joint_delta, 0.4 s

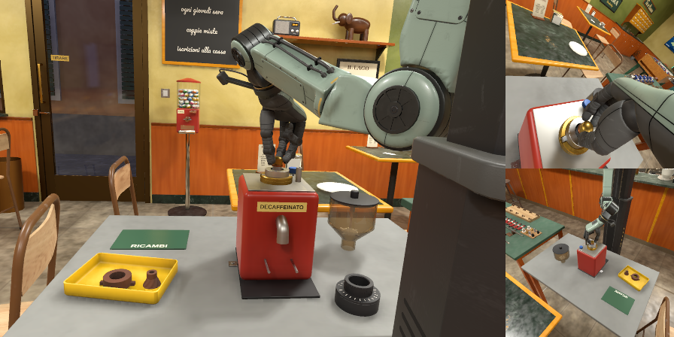R joints -47 7 107 -38 -104 70, 471 248 281, 0 0 -100, 81 -58 0, 21, tips 20 35 149, 30 75 149, 8 75 149, -14 51 68. Torso joints 835. Camera -325 216 418, 97 11 -21, 12 -99 5

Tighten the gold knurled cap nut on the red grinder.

R569418595650690160507t500497499i500504500m500504500r500500501
